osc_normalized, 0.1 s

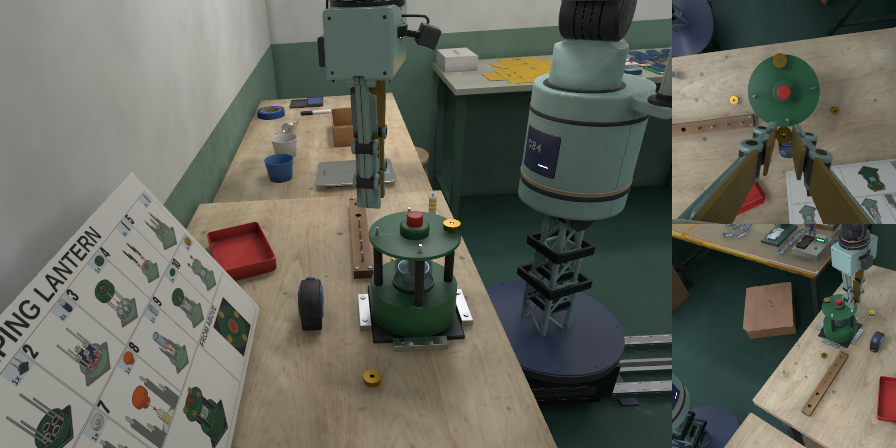R 812 420 229, 1 0 -100, 56 83 0, 23. Base. Camera 1050 998 525, -26 -83 -49, -94 33 -6

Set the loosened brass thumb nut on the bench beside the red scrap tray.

[0.051, -0.111, 0.004, -0.001, 0.004, -0.206, 0.76, 0.000, 0.000, 0.000]
